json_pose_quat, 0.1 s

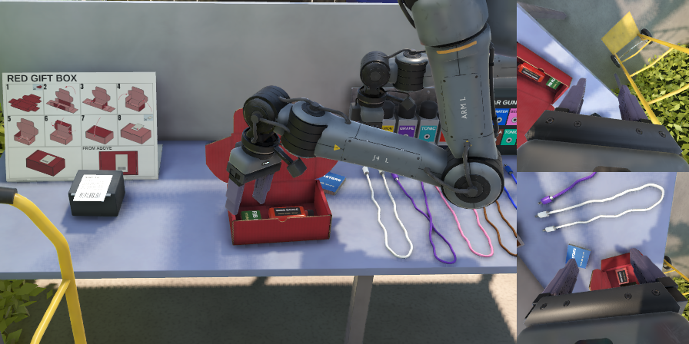R 235 -154 198, 0 0 -100, -50 86 0, 94. L 318 299 283, 17 5 -98, 32 94 11, 60. Base. Camera -160 1140 997, 39 -73 -56, -87 -49 2
{"right": {"position": [0.235, -0.154, 0.198], "rotation": [0.002, -0.260, 0.966, 0.001], "gripper": 0.094}, "left": {"position": [0.318, 0.299, 0.283], "rotation": [0.078, 0.167, 0.982, 0.041], "gripper": 0.060}, "base": [0.000, 0.000, 0.000]}

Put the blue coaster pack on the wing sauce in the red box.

{"right": {"position": [0.255, -0.172, 0.184], "rotation": [0.002, -0.337, 0.942, 0.001]}}
